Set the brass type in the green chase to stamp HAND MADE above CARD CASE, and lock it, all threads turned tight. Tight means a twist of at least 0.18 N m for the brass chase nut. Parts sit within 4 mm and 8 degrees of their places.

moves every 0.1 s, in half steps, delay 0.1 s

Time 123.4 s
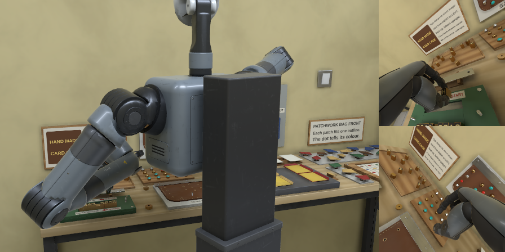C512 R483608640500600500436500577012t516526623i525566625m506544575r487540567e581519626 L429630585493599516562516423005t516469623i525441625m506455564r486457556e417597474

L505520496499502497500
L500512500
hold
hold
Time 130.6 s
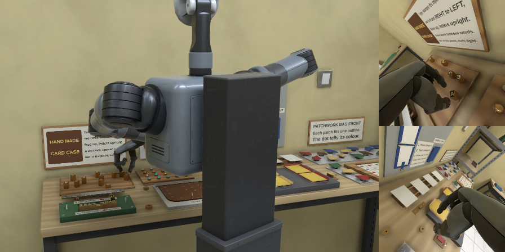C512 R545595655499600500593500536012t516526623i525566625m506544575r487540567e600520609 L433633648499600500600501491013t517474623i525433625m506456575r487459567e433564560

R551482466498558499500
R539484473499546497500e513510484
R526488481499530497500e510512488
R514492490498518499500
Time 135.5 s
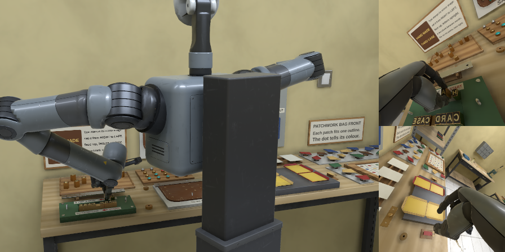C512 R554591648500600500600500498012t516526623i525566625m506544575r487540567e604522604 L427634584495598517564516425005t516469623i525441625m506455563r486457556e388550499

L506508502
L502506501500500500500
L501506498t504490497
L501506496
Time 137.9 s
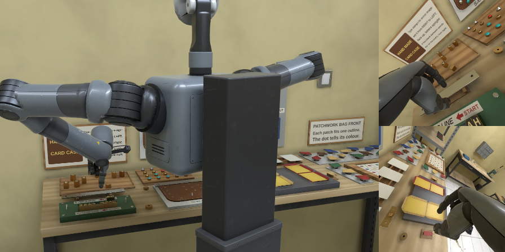C512 R554591648500600500600500498012t516526623i525566625m506544575r487540567e604522604 L416629603490599502526505403013t517475623i525433625m506457573r487460564e388538508

L453496572504568517500r500500502
L455500569505568515500
L455500569506568513500m500500501
L452500569508566513500
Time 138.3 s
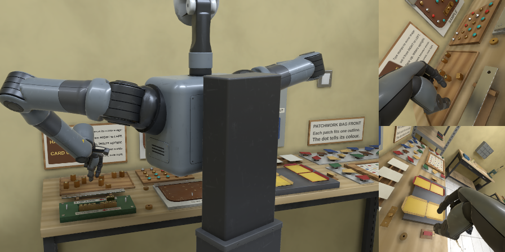C512 R554591648500600500600500498012t516526623i525566625m506544575r487540567e604522604 L406628619483598512475508404013t517474623i525433625m506457574r487460566e390533517

L451500571511564512500
L452502569511560509500
L456502564510552507500
L460506555508540505500
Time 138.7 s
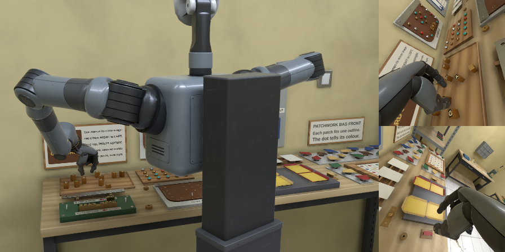C512 R554591648500600500600500498012t516526623i525566625m506544575r487540567e604522604 L396629634485595527435511425013t517474623i525433625m506457575r487460566e396536532

L466510545505528503500
L479514529503516502500
L490514515503508502500
L495510504
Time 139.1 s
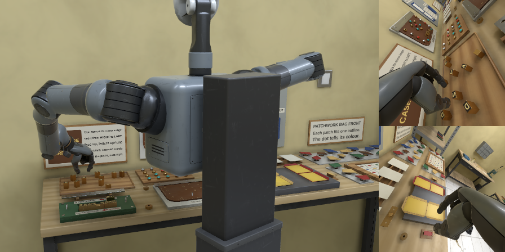C512 R554591648500600500600500498012t516526623i525566625m506544575r487540567e604522604 L391632641487594532424512436013t517474623i525433625m506457575r487460566e401545540

L497502501
hold
hold
L503506499
L504514498
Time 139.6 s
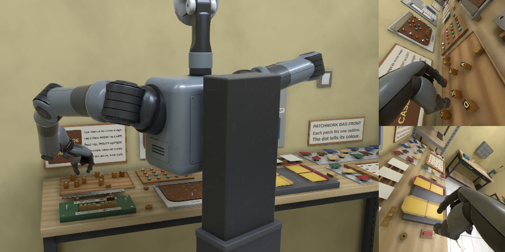C512 R554591648500600500600500498012t516526623i525566625m506544575r487540567e604522604 L391632641487594532424512436013t517474623i525433625m506457575r487460566e401546540

L505524496498500499500
L504526498
L503526499
L500520500t500498501i500504500
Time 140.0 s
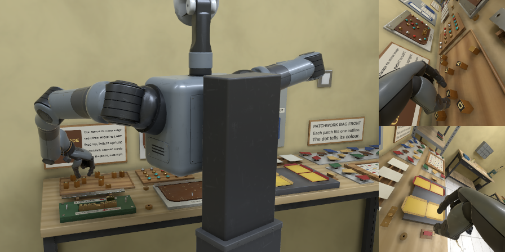C512 R554591648500600500600500498012t516526623i525566625m506544575r487540567e604522604 L392637641488594532425512435013t517474623i525433625m506457575r487460566e402550541

L500512500t500496500i499506499
Lt500495500i499506500
L500500500t500495500i499505500
Lt500495500i500505500
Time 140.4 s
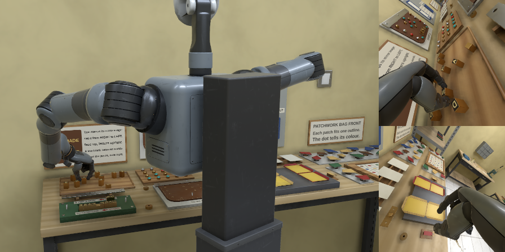C512 R554591648500600500600500498012t516526623i525566625m506544575r487540567e604522604 L392639641488594532425512435007t517471624i525439625m506457575r487460566e403551541

Lt501498499i500503499
Lt501494498i500506497m500500498r500499499
Lt501490497i499510496m500500497r500500497
L500498500m500500497
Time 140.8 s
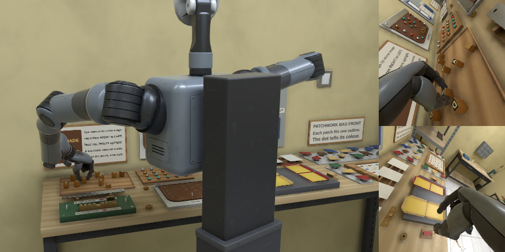C512 R554591648500600500600500498012t516526623i525566625m506544575r487540567e604522604 L392640641488594532425512435005t517470623i525440625m506456574r487460565e403551541

L500488500t501490497m500500497r500500497
L501474498500498500500t502490497m500500497r500500497
L503454492500494500500m500500497r500500497
L510442480501490498500i499510497m500500497r500500497
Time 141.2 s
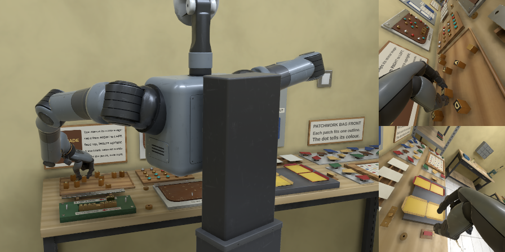C512 R554591648500600500600500498012t516526623i525566625m506544575r487540567e604522604 L392636641487594531425512435004t516469623i525441625m506456570r487460561e401546539

L523450458502474497500e454440427
L536466433503460495500t503491498m500500497r500499498e448460397
L547482416503446495500
L556494407504434493500m500500497r500499498
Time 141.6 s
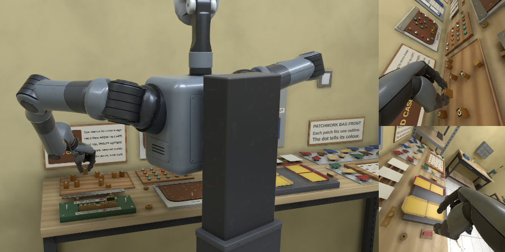C512 R555591648500600500600500498012t516526623i525566625m506544575r487540567e604522604 L397627630482594530443515419004t516469623i525441625m506456566r487459559e390538519

L556498407506428494500e478566380
L551500411507424497500e494562415
L550500416507424497500m500499499r500499499e502554449
L554504413507424497500e506552473
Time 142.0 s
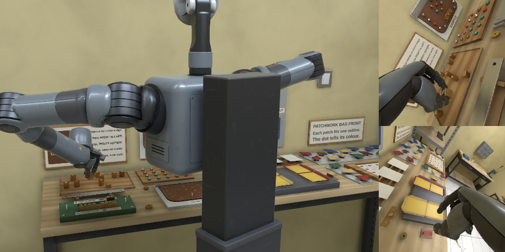C512 R554591648500600500600500498012t516526623i525566625m506544575r487540567e604522604 L408625610471593521493520402004t516469623i525441625m506456564r487459557e388551499

L554506413508428498500e509552494
L553508415507434500500e513558509
L547512423504446501500e515556514
L543518435503458502500
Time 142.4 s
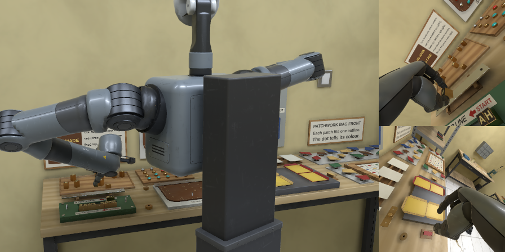C512 R555591648500600500600500498012t516526623i525566625m506544575r487540567e604522604 L418626592465593510542525413005t516469623i525441625m506455564r486458556e390562498

L531526453502470501500
L522532469500480500500
L513530484
L506522494
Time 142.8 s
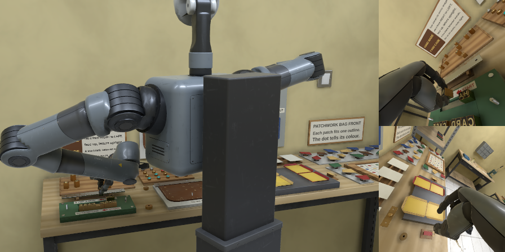C512 R555591648500600500600500498012t516526623i525566625m506544575r487540567e604522604 L423630583463593504558527423005t516469623i525441625m506455564r486458556e393570500

L503512499
hold
hold
hold
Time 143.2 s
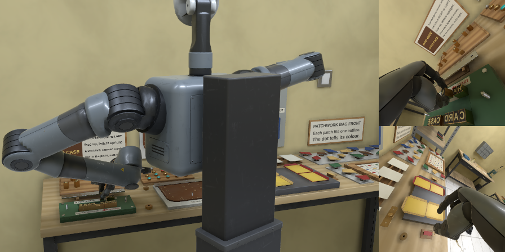C512 R554591648500600500600500498012t516526623i525566625m506544575r487540567e604522604 L423633582462593504558527423005t516469623i525441625m506455564r486458556e393571500

L504506501503496499500
L508510503504494501500
L506510502
L504508501
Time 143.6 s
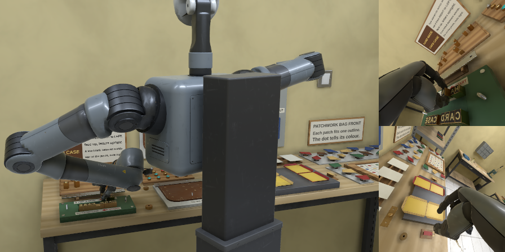C512 R554591648500600500600500498012t516526623i525566625m506544575r487540567e604522604 L425634583462592505560528425005t516469623i525441625m506455564r486458556e394573501

L503506499
L501506498
L501504496
L501504496
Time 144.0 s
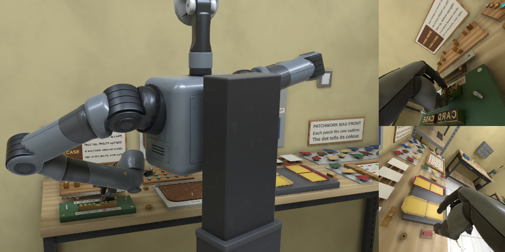C512 R554591648500600500600500498012t516526623i525566625m506544575r487540567e604522604 L425635582462592504560528425005t516469623i525441625m506455564r486458556e395574501

L500504500495500497500
L499506504487500494500e497492515
L500506507483500494500
L500504507483500494500
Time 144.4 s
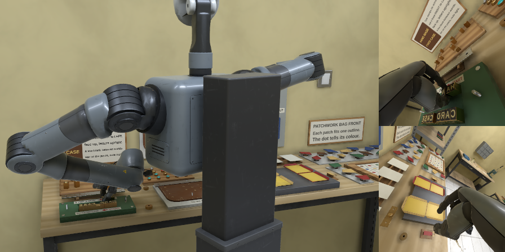C512 R554591648500600500600500498012t516526623i525566625m506544575r487540567e604522604 L425637583465594497561520423005t516469623i525441625m506455564r486458556e394573503

L501502506488500497500
L502502504492500497500
L501502503
Lt502493498i499508497
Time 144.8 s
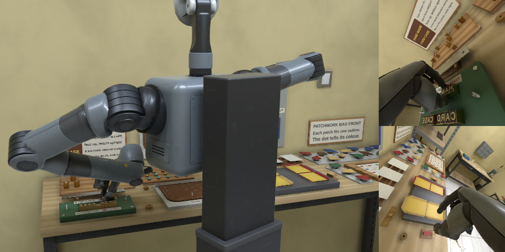C512 R554591648500600500600500498012t516526623i525566625m506544575r487540567e604522604 L425637583467594491561514422005t516469623i525441625m506455564r486458556e394572505

L500500500t501497499i500503499
L500498500t500501500i500499500
L500488500t500501500i500499500
L499478502t500502500i500498500
L490466512500504500500t500502500i500498500
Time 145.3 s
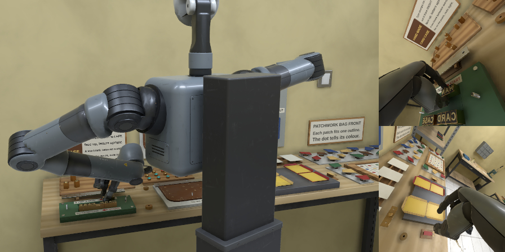C512 R554591648500600500600500498012t516526623i525566625m506544575r487540567e604522604 L425635584468594491561514422007t515471623i525439625m506455564r486458556e394572505

L476462525499512497500t501504500i501494500m500500502r500501502
L461470546502522494500m500501506r500501505e479452484
L447482559502534489500t501501500m500500506r500501505e479444477
L436492568501544484500i500499500m500500506r500501506e481444474
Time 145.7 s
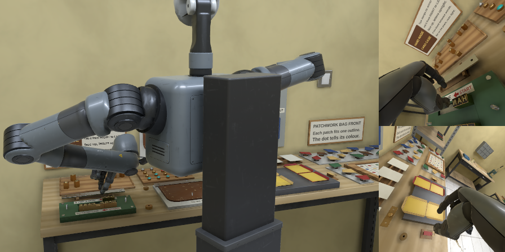C512 R555591648500600500600500498012t516526623i525566625m506544575r487540567e604522604 L419629591470595495552512415013t516475623i525433625m506456568r487459560e391563502

L431498572500552481500m500500505r500501505e485448476
L431498577500558481500m500500504r500501504e488448492
L433498573498558482500m500500503
L441496564496550483500r500500501
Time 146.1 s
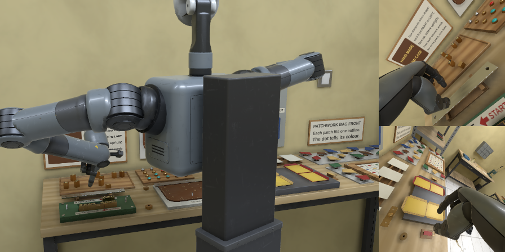C512 R554590648500600500600500498012t516526623i525566625m506544575r487540567e604522604 L405629607482598504517507402013t517474623i525433625m506456574r487460566e388552501

L454496556497542486500e499444552
L461498549496536488500e506430568
Re500500500 L463498543497530491500e512434573
Re500502500 L463498538497522493500e516458563
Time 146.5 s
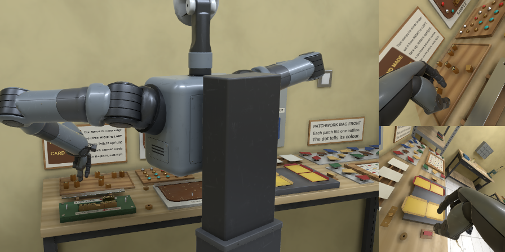C512 R554591648500600500600500498012t516526623i525566625m506544575r487540567e604522604 L396629618493600504487503401013t517474623i525433625m506456575r487460566e389538515

L468500534498518496500
L471500534496520495500
L470506535496520495500
L470512538496520495500
